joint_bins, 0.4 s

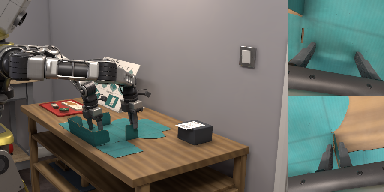R joints 85 27 -104 69 -94 67 -136, 566 -168 869, 14 -1 -99, 1 -100 1, 15. L joints 85 8 -117 82 -103 60 -98, 462 4 816, 18 0 -98, 0 -100 0, 90. Torso joints 437. Base. Camera -422 -1635 1423, 56 79 -23, 82 -58 1

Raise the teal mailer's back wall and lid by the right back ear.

123 124 127 120 127 124 125 35 128 128 128 128 128 128 128 210 128 128 128 128
